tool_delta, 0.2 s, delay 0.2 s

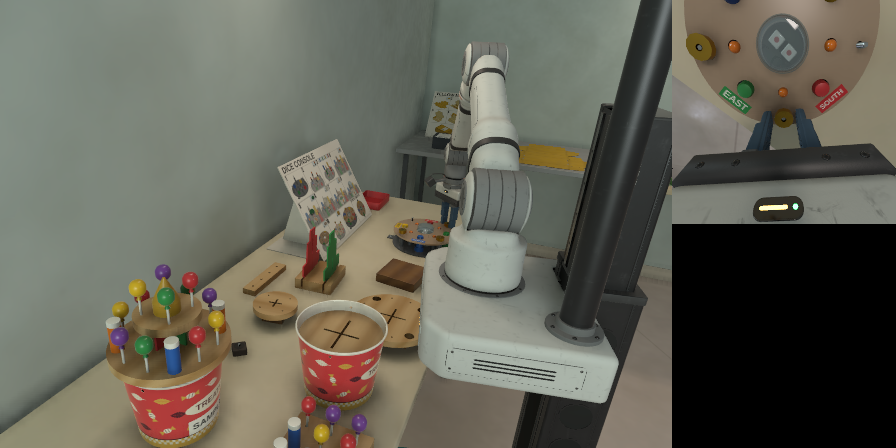R 383 575 1417, 0 100 0, -44 0 90, 30. Base. Camera 642, 1 39 92, 100 -4 0

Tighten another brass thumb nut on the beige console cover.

R500500499500500448472 B500500500
